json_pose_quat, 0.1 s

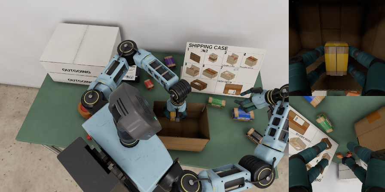R 565 -201 245, -1 53 -85, -100 -1 0, 35, tips 19 -26 131, 19 26 131, -19 25 131, -19 -25 131. L 328 1 174, 0 0 -100, -65 76 0, 33, tips 19 24 130, 19 -25 130, -19 -25 130, -19 24 130. Base. Camera -57 -200 1062, 35 37 -86, 70 -72 -2
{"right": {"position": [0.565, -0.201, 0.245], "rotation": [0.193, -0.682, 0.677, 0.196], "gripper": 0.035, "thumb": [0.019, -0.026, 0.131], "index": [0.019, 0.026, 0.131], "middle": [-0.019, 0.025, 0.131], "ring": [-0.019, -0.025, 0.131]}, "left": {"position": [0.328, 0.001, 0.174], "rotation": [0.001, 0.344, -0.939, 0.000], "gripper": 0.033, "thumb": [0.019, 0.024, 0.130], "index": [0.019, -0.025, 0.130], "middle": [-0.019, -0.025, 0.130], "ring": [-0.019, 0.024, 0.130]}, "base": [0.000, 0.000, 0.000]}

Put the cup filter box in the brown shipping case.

{"right": {"thumb": [0.019, -0.025, 0.132]}, "left": {"position": [0.326, 0.001, 0.103], "rotation": [0.001, 0.343, -0.939, 0.001], "gripper": 0.019, "thumb": [0.019, -0.002, 0.119], "index": [0.019, 0.014, 0.110], "middle": [-0.019, 0.014, 0.111], "ring": [-0.019, -0.013, 0.111]}}
